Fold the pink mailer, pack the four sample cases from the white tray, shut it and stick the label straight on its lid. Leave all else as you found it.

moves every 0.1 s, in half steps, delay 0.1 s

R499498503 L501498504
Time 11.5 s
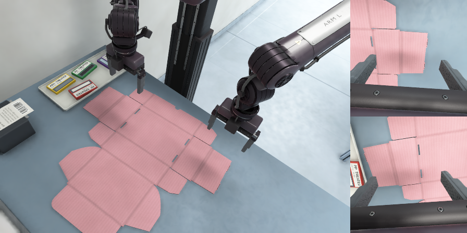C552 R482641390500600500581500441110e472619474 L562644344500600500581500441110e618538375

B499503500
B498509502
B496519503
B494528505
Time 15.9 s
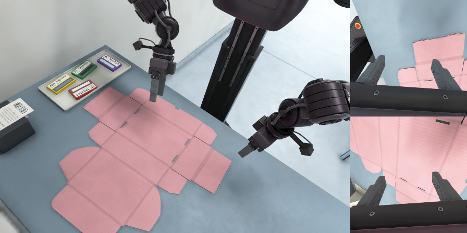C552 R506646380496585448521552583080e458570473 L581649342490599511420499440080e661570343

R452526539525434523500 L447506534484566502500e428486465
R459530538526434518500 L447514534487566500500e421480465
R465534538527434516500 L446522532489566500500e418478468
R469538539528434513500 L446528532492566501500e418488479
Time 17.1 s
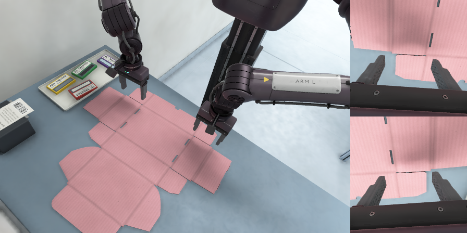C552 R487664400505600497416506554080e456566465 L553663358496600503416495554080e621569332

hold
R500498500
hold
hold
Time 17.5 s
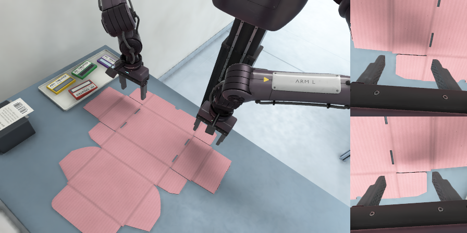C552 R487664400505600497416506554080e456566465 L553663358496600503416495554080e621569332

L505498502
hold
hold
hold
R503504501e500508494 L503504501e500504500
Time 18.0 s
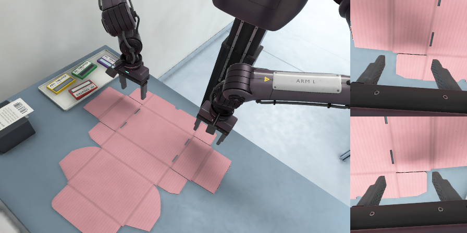C552 R487664400505600497416506554080e456566465 L553663358496600503416495554080e621569332

R503516501e500520494 L503516501e500514500
R503524501e501528496 L503522501e500524500
R502518499e501522496 L502518499e500520500
R502506499
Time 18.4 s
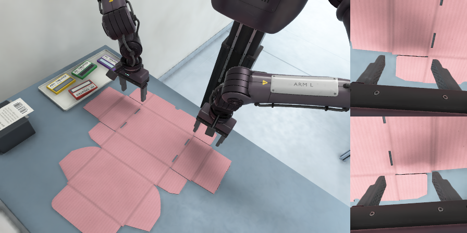C552 R487667400505600497416506554080e456570465 L553667358496600503416495554080e621572332

hold
hold
hold
L501500502
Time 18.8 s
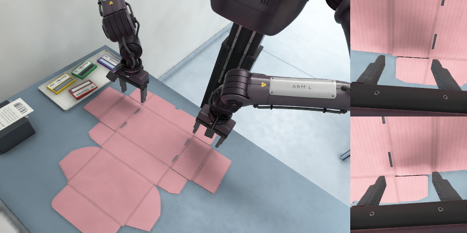C552 R487668400505600497416506554080e456571465 L553667358496600503416495554080e621573332

R509508512 L505510513
R527536545501500502500 L515540546
R537554565 L522558566499500503500
R525540544 L515542546
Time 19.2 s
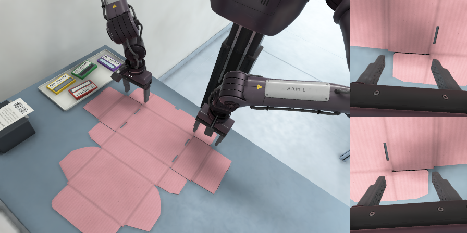C552 R490674406504600498416505554080e457572467 L555674364496600503416495554080e620576333

R509520514 L505520515
R502512499 L502512499
R501508496 L501508497
L501508497
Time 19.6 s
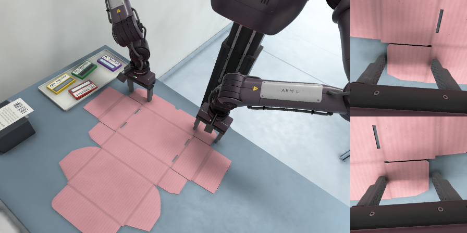C552 R492678410504600498416504554080e457574469 L556678368496600502416495554080e620580335

hold
L501508497
hold
L499506498
R504500494 L498502501
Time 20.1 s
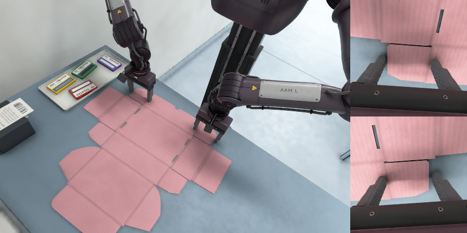C552 R492678410503600498416503554080e458574468 L556678368496600502416496554080e619580335

R508498493 L494500502
R509498490 L492498503
R510498492 L491498505
hold
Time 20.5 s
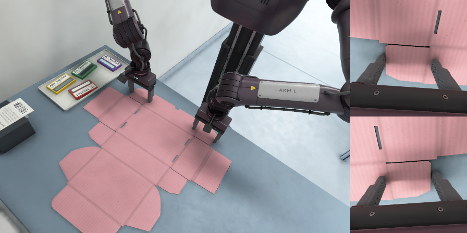C552 R493678409503600498416504554080e458574468 L555678368496600502416496554081e618580335

R506498500500500500500 L499498503500502500500
R506494500501500504500 L499496503499502496500
R506492498505500509500 L499492504495500491500
R508488497509500512500 L498488505491500488500e450490503
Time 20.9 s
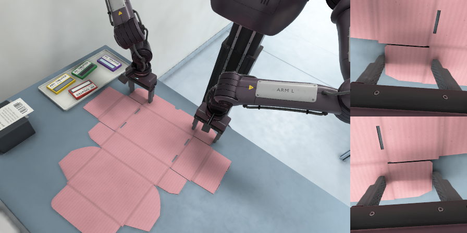C552 R493678409502600499416502554080e458575467 L555678368498600501416498554081e617580335

R508484497507500512500 L495484504492500490500e448482502
R509478495 L493478505496500495500e465478498
R511474494 L494474506e480478497
R512474493 L493474509e482478498
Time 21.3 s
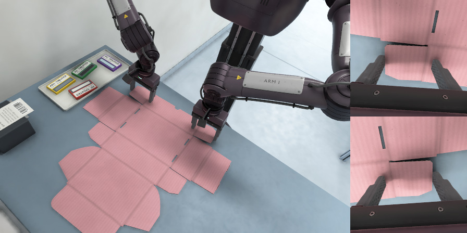C552 R493675408493600504416492554081e458576460 L554675369506600496416507554081e607577335

R514476493 L490476508e484478497
R516478492e498490482 L490478508
R514478493e496486484 L492480507
R508480497498500494500 L497480503502500506500
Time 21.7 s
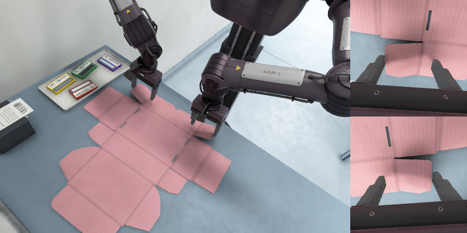C552 R495670407493600504416492554081e458574459 L553670370506600496416507554081e604573335

R497490503495500491500 L508488497505500509500
R485512512491500488500 L522512490509500512500
R480532516491500486500 L525534487509500514500
R487544511491500488500 L516544492507500512500
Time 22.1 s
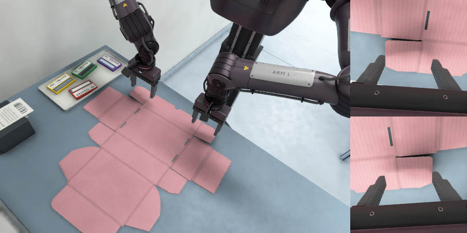C552 R494669408499600500416499555080e457572464 L554669369500600500416501554080e611572333

R499542503495500493500 L506542498505500509500
R508522497497500497500 L496524501
R511504494 L491506505
hold
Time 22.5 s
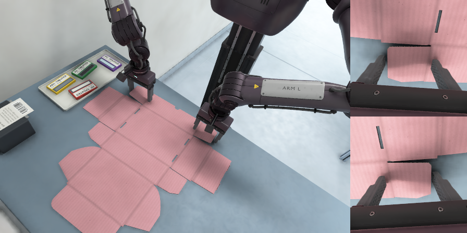C552 R493677409506600496416507554080e457573469 L555677368494600504416493554080e618576333

hold
hold
L503498501
hold
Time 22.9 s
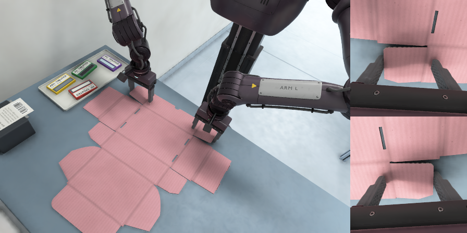C552 R493677408505600496416507554080e457573469 L554677369494600503416493554080e617576333

R504498501
hold
R504498501
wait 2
R506496500 L499496503
R508492497 L497492503
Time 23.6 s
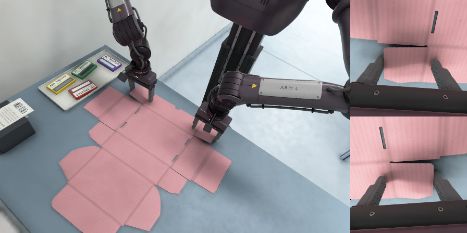C552 R494677408505600496416507554080e457573469 L554677369494600503416493554081e617576333

R509480495499500498500 L496480506501500504500
R512468493498500494500 L492470507502500506500
R517460489495500493500 L485462512505500507500
R522456485494500494500 L480456516505500509500
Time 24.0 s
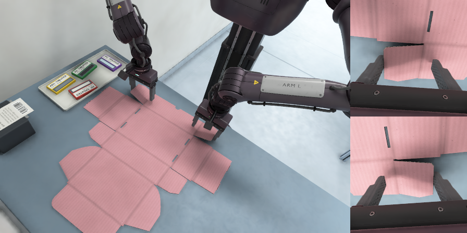C552 R495673408507600496417508554080e457572469 L553673369493600504416492554081e618575333

R532458482492500490500 L471456521509500512500
R539462477490498484500 L467462525509500514500
R544472473489500483500 L462472529511500517500
R545482471489500481500 L458482530513500519500
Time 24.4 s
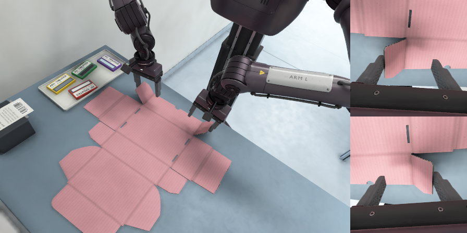C552 R501664404515598490417518553080e456570471 L547664373485598509417482553080e619572332

R543492472487500481500 L459492528514500520500
R538502476487500481500 L464502524512500521500
R534512481487500481500 L473514520511500517500
R527520486488500483500 L478520516510500516500
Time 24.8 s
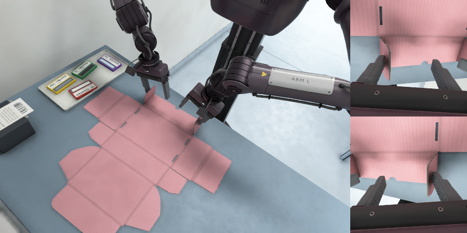C552 R510662398528594482421534551080e457571472 L538662379471594518421466551080e621575333

R520526491491500486500 L483526512510500516500
R512528493494500489500 L491528510509500512500
R508524497495500491500 L499524504505500509500e510512505
R503518501496500495500e500502500 L502518499503500508500e509504501
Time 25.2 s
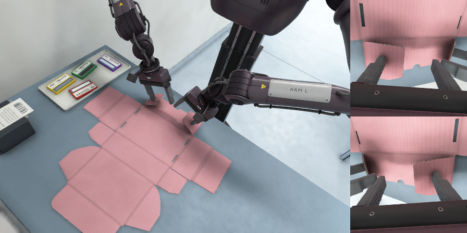C552 R514667395538589476425545548080e458574473 L534668382462589525425454548080e625580335

R499514503e498498494 L504514499501500504500
R499510503 L504512499
R499506503 L504506501
hold
